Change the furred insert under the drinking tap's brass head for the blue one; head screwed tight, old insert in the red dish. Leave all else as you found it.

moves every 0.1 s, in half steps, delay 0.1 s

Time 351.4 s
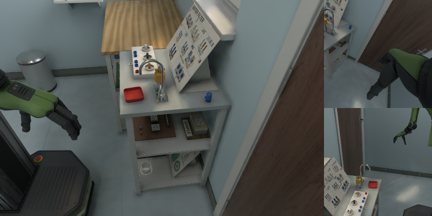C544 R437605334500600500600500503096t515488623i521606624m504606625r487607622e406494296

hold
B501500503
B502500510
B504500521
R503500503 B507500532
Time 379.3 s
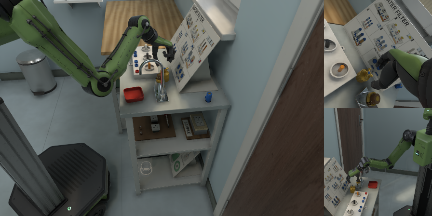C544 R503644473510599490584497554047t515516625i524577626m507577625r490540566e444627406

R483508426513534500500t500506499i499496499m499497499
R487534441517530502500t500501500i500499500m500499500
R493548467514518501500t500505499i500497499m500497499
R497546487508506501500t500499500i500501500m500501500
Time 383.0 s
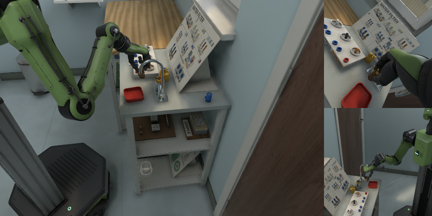C544 R477643453513599496582491557016t516531624i524562625m506562625r490542556e433630380

R466558471495478497500
R481550477496484498500
R493532488497490500500
R497514497
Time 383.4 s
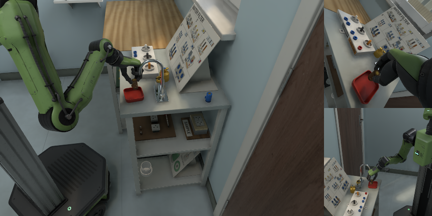C544 R470654448516599494572492569016t516531624i524562625m506562625r490542556e423629367

hold
hold
R500512500
R500526500501498502500
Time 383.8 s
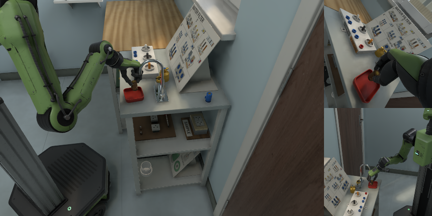C544 R470655448516599494572492569016t516531624i524562625m506562625r490542556e423628366

R500530500
R500524500501498502500t501520493i498489497m499491496r500501500
R500514500t500507498i499496499m500497499
Rt500499500i500501500m500501500r500499500
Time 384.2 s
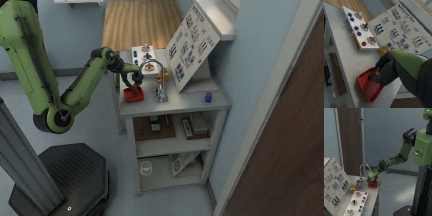C544 R470660448515599495571492570017t515531624i524563625m506562625r490543556e421629365

Rt500498500i500502500m501502500r500499500
Rt501497500i500503500m500503500
Rt501496500i500504500m500504500
Rt500491500i500510500m500510500r500499504
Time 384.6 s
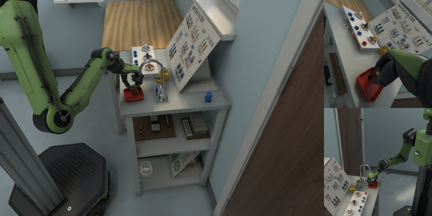C544 R470661448515599495571492570023t516527624i524566625m506565625r490542556e420629364

Ri500508500r500499505
Rr500499505
R500500500r500499506
hold
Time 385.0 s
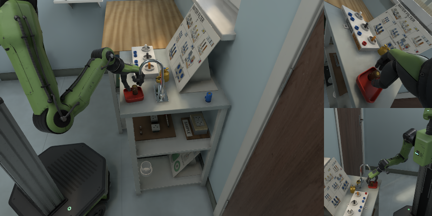C544 R470661448515599495571492570040t515519624i524574625m506574625r490541562e420629364

Rr500500503
hold
hold
R500484500
R501466504499502498500
